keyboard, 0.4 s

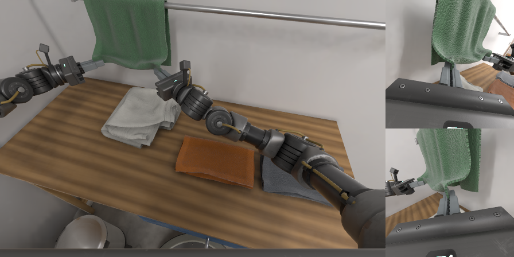R -119 359 530, -63 0 78, 78 0 63, 3. L -338 358 585, 84 0 55, 55 0 -84, 3. Base. Head 0 52. Camera 1420, 0 79 61, 100 0 0

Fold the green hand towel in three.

R> a7 r60 s46 q1 x1 L> a10 r59 s45 q1 x2
